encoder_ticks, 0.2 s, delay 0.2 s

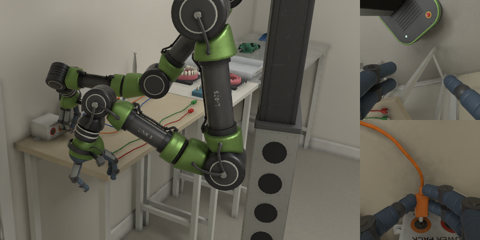R joints -4 27 67 -40 -100 -79, 626 -255 40, 5 -1 -100, 18 98 0, 7, tips 0 -12 144, 12 11 146, -12 14 147. L joints 3 -19 137 -10 -98 -140, 332 211 126, -15 -30 -94, 69 65 -32, 59, tips 0 39 145, 12 -37 147, -12 -37 147. Torso joints 706. Base. Camera -80 1243 769, 18 -91 -39, -98 -21 5
2004,2356,2805,1596,912,1145,7,0,-12,144,12,11,146,-12,14,147,2077,1835,3606,1932,932,459,59,0,39,145,12,-37,147,-12,-37,147,706,0,0,2048

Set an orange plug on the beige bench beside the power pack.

2009,2382,2762,1598,921,1167,0,0,6,135,12,-3,140,-12,-3,139,2077,1835,3607,1932,933,459,59,0,39,145,12,-37,147,-12,-37,147,706,0,0,2048
